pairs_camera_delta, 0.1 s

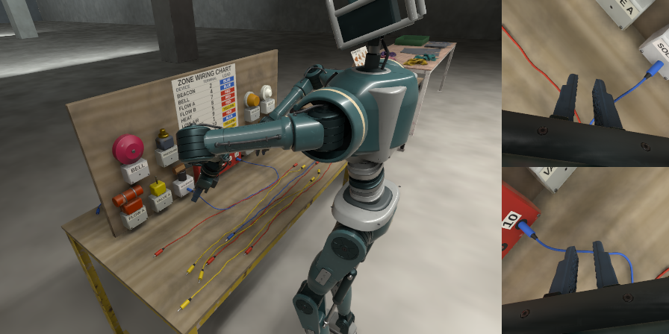R 46 -69 1382, -12 51 85, 95 -17 24, 20. L -209 111 1088, -47 75 46, 4 -51 86, 20. Base. Camera 744, -3 -86 -51

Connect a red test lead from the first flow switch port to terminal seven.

R: position x=+29 y=+0 z=-2 rotation rx=+0.1 ry=+8.4 rz=+4.4 | L: position x=-7 y=+19 z=-28 rotation rx=-0.3 ry=-8.6 rz=-5.1 | base forward=+0 left=+0 turn_left=+0.0
